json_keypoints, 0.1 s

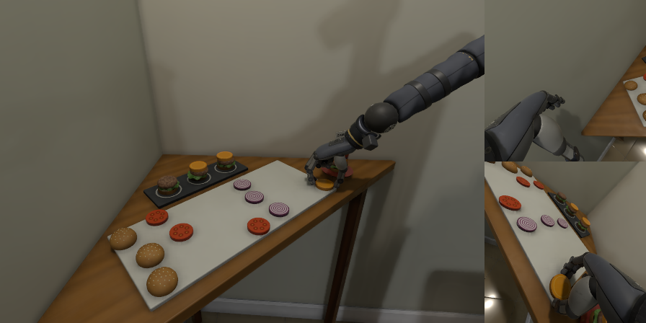R 353 -424 26, 1 0 -100, 100 3 1, 46, tips 15 14 124, 24 76 125, 6 75 125, -10 40 64, -21 39 58. L 586 228 325, 0 0 -100, -100 0 0, 96, tips 15 12 123, 21 -106 124, 4 -106 125, -13 -107 122, -28 -104 102. Camera 292 272 443, 36 -80 -47, -91 -40 -1
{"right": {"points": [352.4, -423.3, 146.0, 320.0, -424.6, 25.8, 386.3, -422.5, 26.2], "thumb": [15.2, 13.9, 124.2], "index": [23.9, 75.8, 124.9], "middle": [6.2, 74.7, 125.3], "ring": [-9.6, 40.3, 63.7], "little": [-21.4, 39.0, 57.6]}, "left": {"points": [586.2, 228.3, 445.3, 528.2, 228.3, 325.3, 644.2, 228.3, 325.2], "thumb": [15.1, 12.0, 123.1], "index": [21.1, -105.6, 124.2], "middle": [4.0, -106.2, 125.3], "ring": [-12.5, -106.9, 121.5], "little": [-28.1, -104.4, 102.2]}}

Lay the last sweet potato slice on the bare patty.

{"right": {"points": [352.2, -423.3, 146.8, 328.0, -424.4, 26.6, 378.5, -422.8, 27.1], "thumb": [15.2, 18.8, 124.3], "index": [23.9, 72.3, 125.1], "middle": [6.2, 71.1, 125.4], "ring": [-9.6, 40.4, 61.5], "little": [-20.5, 40.0, 56.3]}, "left": {"points": [586.3, 228.6, 445.2, 528.2, 228.5, 325.2, 644.2, 228.6, 325.2]}}
